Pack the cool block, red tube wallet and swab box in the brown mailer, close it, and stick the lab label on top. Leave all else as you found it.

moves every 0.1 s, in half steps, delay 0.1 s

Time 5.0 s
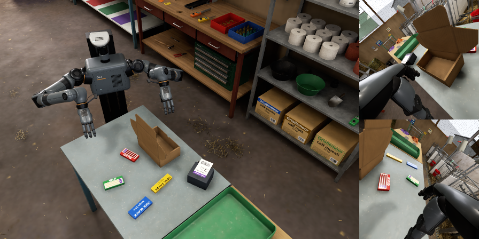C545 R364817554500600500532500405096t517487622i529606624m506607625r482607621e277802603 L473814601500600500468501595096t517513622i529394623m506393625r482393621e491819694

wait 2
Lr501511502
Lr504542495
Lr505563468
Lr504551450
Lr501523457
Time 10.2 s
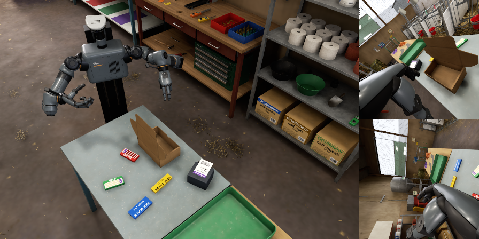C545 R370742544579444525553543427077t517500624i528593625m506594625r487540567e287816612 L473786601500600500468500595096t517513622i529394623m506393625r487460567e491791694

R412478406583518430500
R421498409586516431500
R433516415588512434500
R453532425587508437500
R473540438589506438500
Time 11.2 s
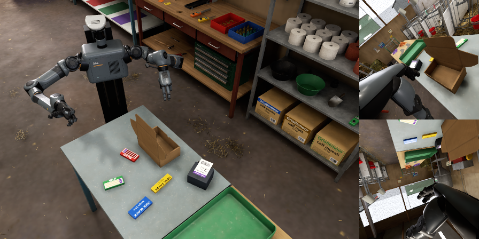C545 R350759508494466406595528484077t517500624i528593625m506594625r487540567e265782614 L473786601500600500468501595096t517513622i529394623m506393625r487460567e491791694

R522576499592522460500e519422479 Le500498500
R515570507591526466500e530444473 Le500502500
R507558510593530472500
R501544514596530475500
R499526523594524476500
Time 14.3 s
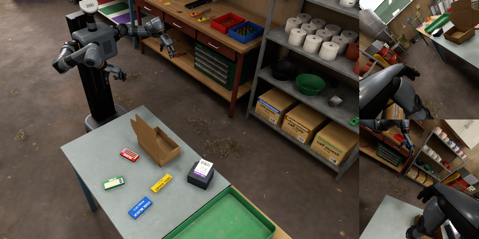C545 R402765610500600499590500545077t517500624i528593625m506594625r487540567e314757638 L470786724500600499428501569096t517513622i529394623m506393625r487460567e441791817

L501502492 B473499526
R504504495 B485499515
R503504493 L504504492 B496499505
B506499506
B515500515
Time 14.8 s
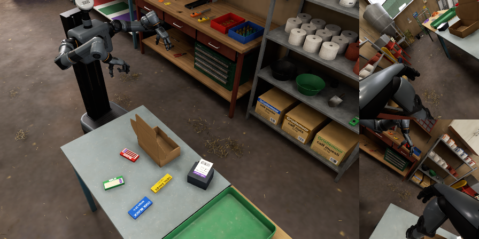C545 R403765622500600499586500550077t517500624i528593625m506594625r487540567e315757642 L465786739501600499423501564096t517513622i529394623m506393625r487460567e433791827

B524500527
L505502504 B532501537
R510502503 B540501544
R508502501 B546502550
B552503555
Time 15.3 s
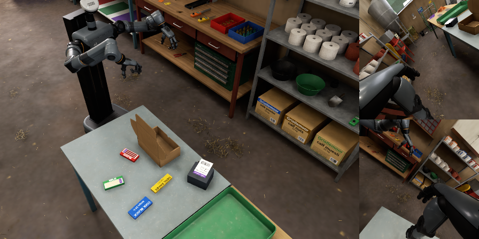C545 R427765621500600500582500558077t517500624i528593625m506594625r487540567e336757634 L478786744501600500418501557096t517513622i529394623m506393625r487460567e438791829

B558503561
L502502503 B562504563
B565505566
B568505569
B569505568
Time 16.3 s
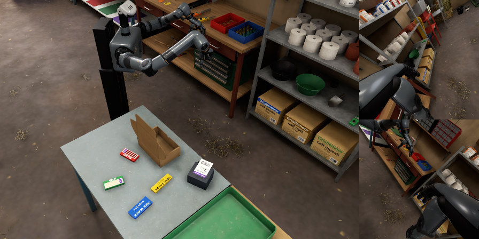C545 R543766658500600500546500589077t517500624i528593625m506594625r487540567e456757628 L532786790500600500401500513096t517513622i529394623m506393625r487460567e457791848

B553503549
B546503544
L497498500 B539502536
B531502529
R493496497 B523502520
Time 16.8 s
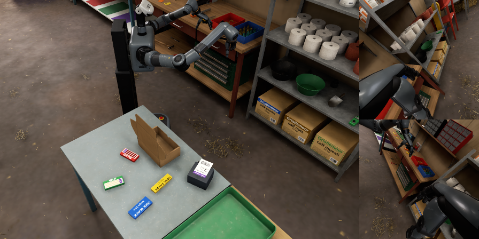C545 R585766688500600500528500596077t517500624i528593625m506594625r487540567e507757643 L548786816500600500400500494096t517513622i529394623m506393625r487460567e463791858

L495496496 B515501513
R494496495 L496496495 B507501504
B503501499
B504501495
B508501490
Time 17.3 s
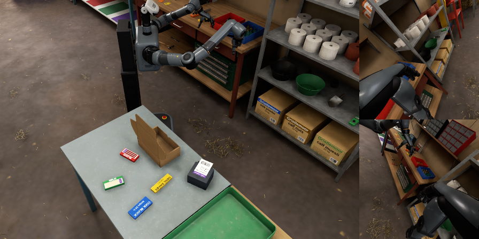C545 R591765693500600500525500597077t517500624i528593625m506594625r487540567e513757644 L551786819501600500400501491096t517513622i529394623m506393625r487460567e466791859

B512501483
B516501475
R503504498 L503502498 B519501468
R499502496 B522500462
R499500496 L500500497 B526500455
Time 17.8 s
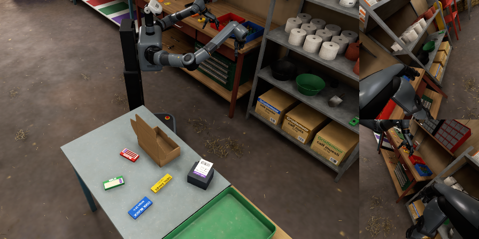C545 R596766683500600500531500595077t517500624i528593625m506594625r487540567e515757638 L564786811501600500400501497096t517513622i529394623m506393625r487460567e484791856

B530499449
L503500498 B533499443
R503502498 B536498438
B538498435
R498500497 B541497431
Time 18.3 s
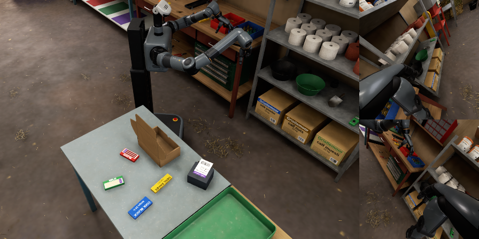C545 R602766655500600500547500588077t517500624i528593625m506594625r487540567e514757624 L592786787501600500401501514096t517513622i529394623m506393625r487460567e523791844

L500500497 B544496428
R500500497 B547496424
B549495424
B551495422
B553494420
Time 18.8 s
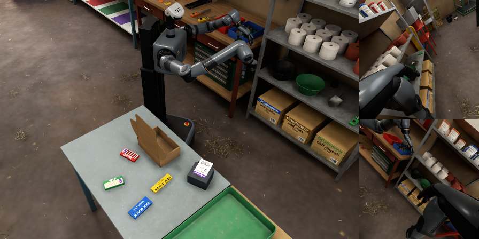C545 R600766612500600500568500573077t517500624i528593625m506594625r487540567e507757605 L625786742500600500408500539096t517513622i529394623m506393625r487460567e573791814

B555494420
B556494419
B558494419
B559494418
B559494418
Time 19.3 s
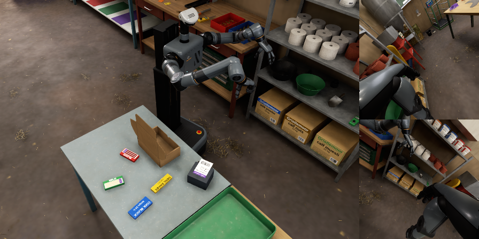C545 R584766564500600500587500549077t517500624i528593625m506594625r487540567e493757585 L648786679500600500425500566096t517513622i529394623m506393625r487460567e621791763

B559494417
B560494416
B561494416
R497500500 B561494416
B560494417
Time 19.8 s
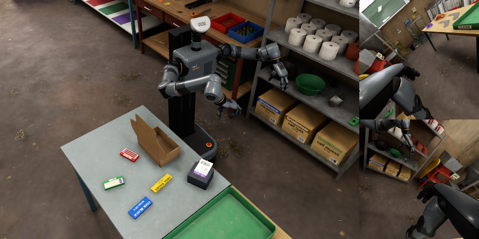C545 R556766523500600500598500521077t517500624i528593625m506594625r487540567e478757571 L651786616500600500447500585096t517513622i529394623m506393625r487460567e648791710

B559494417
B558494418
B558494420
B557494423
B555495425
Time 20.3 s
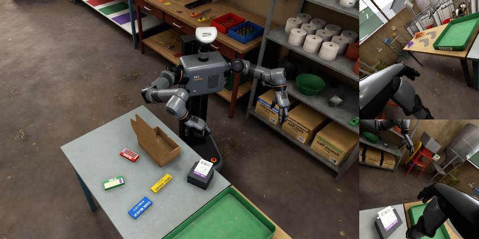C545 R513766491500600500599500489077t517500624i528593625m506594625r487540567e455757561 L633786548500600500477500597096t517513622i529394623m506393625r487460567e660791638

B553495428
B552495432
B550496434
B548496438
B545497441
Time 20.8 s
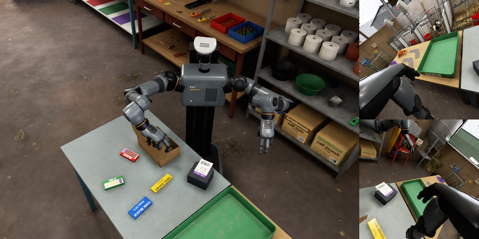C545 R463766473500600500591500458077t517500624i528593625m506594625r487540567e428757559 L594786489500600500509500600096t517513622i529394623m506393625r487460567e647791561

B543497445
L501498504 B541497449
R501498502 B538498453
B535498458
B532499462
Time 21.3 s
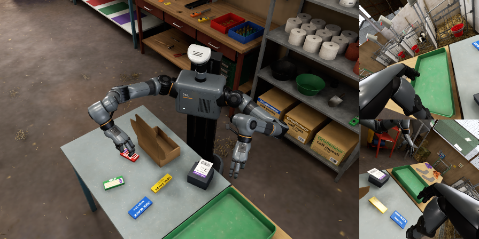C545 R425766471500600500579500438077t517500624i528593625m506594625r487540567e411757563 L557786457500600500531500595096t517513622i529394623m506393625r487460567e626791517

B529499465
B525499470
L502498503 B522499474
R504498502 B519500479
B515500483
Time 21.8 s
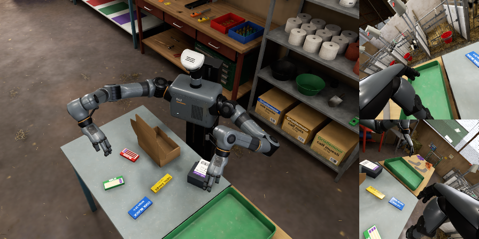C545 R402766474500600500569500428077t517500624i528593625m506594625r487540567e401757566 L530786442500600500544500590096t517513622i529394623m506393625r487460567e608791493

R504500499 L504500499 B512500486
B508500488
R501498502 B505500493
hold
hold
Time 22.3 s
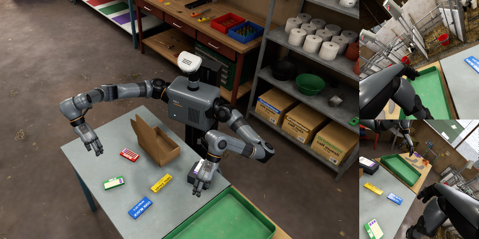C545 R395766474500600500566500425077t517500624i528593625m506594625r487540567e399757566 L522786437500600500548500588096t517513622i529394623m506393625r487460567e603791486

hold
hold
hold
hold
hold
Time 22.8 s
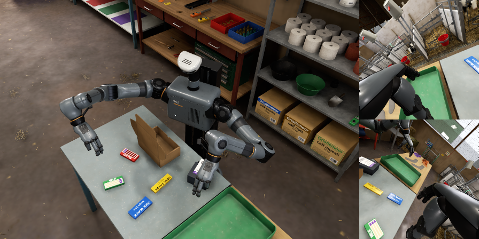C545 R395766474500600500566500425077t517500624i528593625m506594625r487540567e399757566 L522786437500600500548500588096t517513622i529394623m506393625r487460567e603791486

hold
hold
R508526521497476500500 L471522504500526500500t500496501i500503501m500504500
R515554544496452501500 L441544508500552500500t500491502i499509501m500509500
R517570557494442499500 L421556510500562500500t500499500i500503501m500501500
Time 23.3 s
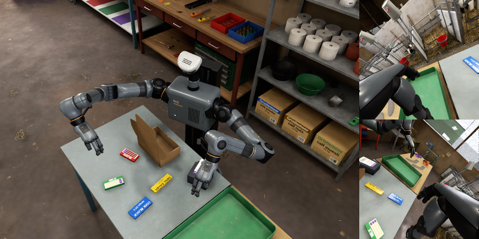C545 R396767476500600499571500430077t517500624i528593625m506594625r487540567e398759567 L520788437500600500554501584096t517512622i529395624m506394625r487460567e602792486

R519574563494440499500 L413560509500564500500t500493502i500504501m500505500r500500499
R523580570494440499500 L407566511500564500500t500495500i500504500m500504500r500501500
R528582573494440499500e484538549 L403568513501562502500i500504500r500500501
R528586576496442498500e487532554 L399570514500562503500i500502499m500504500r500500501
R526588577496442498500e489532550 L396572514498562501500t500499500r500499500
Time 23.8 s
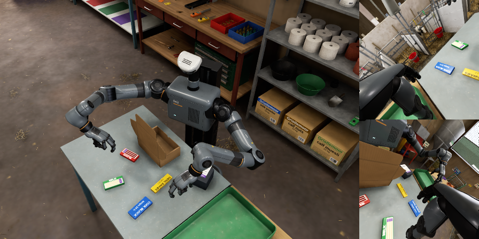C545 R403790495502600493598497482077t517500624i528593625m506594625r487540567e392771582 L494806441500600500594500534082t517502624i528404625m506403625r487460567e586801480

R526590577496442501500e492530550 L395576515500560500500t500493501i500504500m500506500r500500498
R525592576496444501500e495526551 L396578514500560500500t499500500i500501500m500501500r500500499
R527592574497446500500e496524550 L399578514500560503500t500501500m500499500
R527592574496446498500e498522546 L402578514500558503500r500500501
R526592573496446498500 L405584515500560500500
